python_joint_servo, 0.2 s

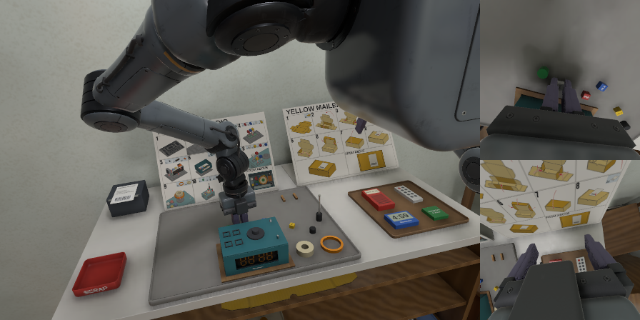R joints 8 -1 4 110 -3 -93 -1, 537 -260 214, 42 0 -91, 0 -100 0, 94. L joints 61 45 -103 96 -58 -23 -36, 383 248 30, 0 -1 -100, 13 -99 1, 13. Torso joints 680. Base. Camera -278 320 557, 90 -12 -42, -18 -98 -10
right.servo_j([0.135, -0.025, 0.064, 1.926, -0.048, -1.625, -0.019])
right.gripper.move(0.094)
left.servo_j([1.066, 0.792, -1.796, 1.682, -1.005, -0.403, -0.627])
left.gripper.move(0.013)
torso.move(0.680)
base.move(0.000, 0.000, 0.000)

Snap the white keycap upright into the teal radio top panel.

left.servo_j([1.081, 0.804, -1.792, 1.709, -1.025, -0.402, -0.628])
left.gripper.move(0.000)
